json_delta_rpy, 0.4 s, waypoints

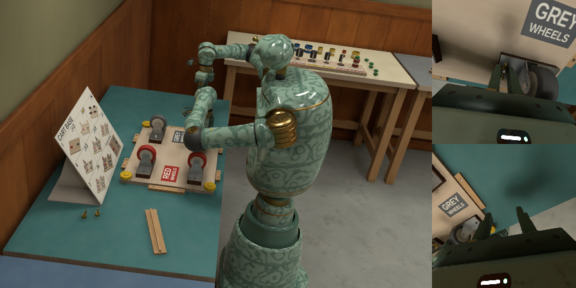R 391 -347 157, 1 0 -100, -30 -96 0, 52. L 361 -87 58, -1 0 -100, 2 -100 0, 15. Base. Camera 306 1670 1073, -1 -86 -50, -99 -6 12

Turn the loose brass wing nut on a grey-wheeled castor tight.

{"right": {"position": {"x": 0.1, "y": 0.1, "z": -0.1}}, "left": {"position": {"x": 1.4, "y": -0.2, "z": 0.6}, "rotation": {"roll": -0.8, "pitch": -0.7, "yaw": -47.8}, "grip": 0.00}, "base": {"forward": 0.1, "left": 0.0, "turn_left": 0.0}}
